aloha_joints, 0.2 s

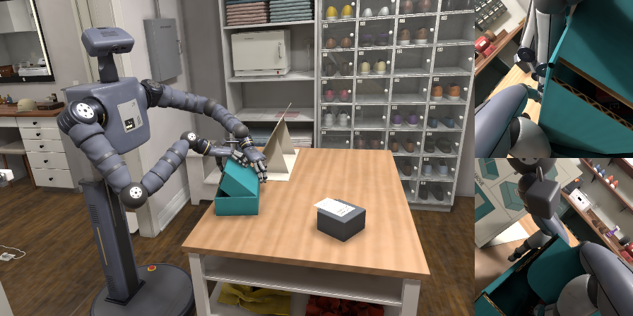R joints 35 8 -61 108 -1 -74 39, 500 102 953, 31 10 -95, 82 48 32, 78, tips 17 13 126, 20 108 123, 4 105 124, -13 100 121, -28 96 106. L joints 55 50 -75 97 62 -32 9, 579 158 896, 13 -15 -98, -76 62 -19, 96, tips 15 12 123, 24 -108 123, 6 -106 125, -10 -40 66, -22 -39 60. Torso joints 749. Base. Camera 1027 -1155 1523, -35 87 -36, 94 34 -7
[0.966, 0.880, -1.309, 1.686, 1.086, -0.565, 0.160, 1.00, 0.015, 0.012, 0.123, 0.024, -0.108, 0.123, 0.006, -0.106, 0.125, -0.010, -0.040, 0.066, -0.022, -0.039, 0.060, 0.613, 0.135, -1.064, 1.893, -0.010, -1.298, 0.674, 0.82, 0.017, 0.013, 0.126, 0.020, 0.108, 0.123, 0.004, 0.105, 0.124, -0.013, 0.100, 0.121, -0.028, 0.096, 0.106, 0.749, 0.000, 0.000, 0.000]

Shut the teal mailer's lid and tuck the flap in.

[0.969, 0.877, -1.310, 1.685, 1.087, -0.568, 0.158, 1.00, 0.015, 0.012, 0.123, 0.025, -0.111, 0.122, 0.006, -0.106, 0.125, -0.010, -0.040, 0.066, -0.021, -0.039, 0.060, 0.629, 0.122, -1.050, 1.859, 0.078, -1.360, 0.646, 0.67, 0.016, 0.028, 0.126, 0.020, 0.087, 0.129, 0.004, 0.094, 0.126, -0.013, 0.095, 0.122, -0.028, 0.099, 0.105, 0.748, 0.000, 0.000, 0.000]
